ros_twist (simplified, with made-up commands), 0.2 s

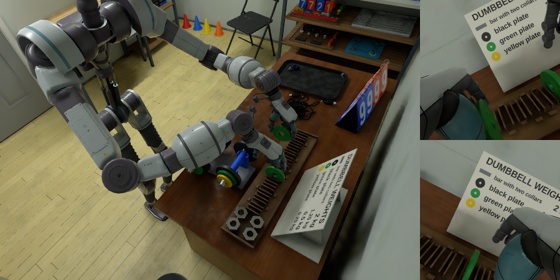R 750 93 165, -1 13 -99, 100 -1 -1, 73, tips 21 -6 153, 21 121 155, 8 54 93. L 718 289 134, 0 -14 -99, -100 1 -1, 56, tips 23 -6 154, 21 -110 155, 9 -55 79. Base. Camera 990 -550 1090, -42 50 -75, 82 56 -9

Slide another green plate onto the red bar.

right_twist: {linear: {x: 0.074, y: 0.075, z: -0.062}, angular: {x: 0.00, y: 0.00, z: 0.00}}
right_gripper: {position: 0.073}
right_thumb: {thumb_x: 0.000, thumb_y: 0.000, thumb_z: 0.000}
right_index: {index_x: 0.000, index_y: 0.000, index_z: 0.000}
right_middle: {middle_x: 0.000, middle_y: 0.000, middle_z: 0.000}
left_twist: {linear: {x: -0.191, y: 0.122, z: -0.009}, angular: {x: 0.00, y: 0.00, z: 0.00}}
left_gripper: {position: 0.041}
left_thumb: {thumb_x: 0.000, thumb_y: 0.000, thumb_z: 0.000}
left_index: {index_x: 0.000, index_y: 0.000, index_z: 0.000}
left_middle: {middle_x: 0.000, middle_y: 0.000, middle_z: 0.000}
cmd_vel: {linear: {x: 0.000, y: 0.000}, angular: {z: 0.00}}
